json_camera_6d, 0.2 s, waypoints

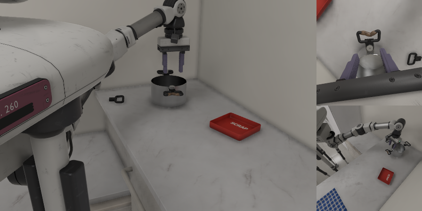R 56 -137 1182, 0 92 39, -97 9 -21, 50. Base. Camera 518, 0 -92 -40
{"arm": {"position": [0.056, -0.137, 1.182], "rotation": [0.222, 0.384, -0.896, -0.975, 0.085, -0.205], "gripper": 0.050}, "base": [0.000, 0.000, 0.000]}

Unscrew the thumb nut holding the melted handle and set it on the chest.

{"arm": {"position": [0.055, -0.116, 1.198], "rotation": [-0.026, 0.393, -0.919, -1.000, -0.014, 0.023], "gripper": 0.035}, "base": [0.000, 0.000, 0.000]}
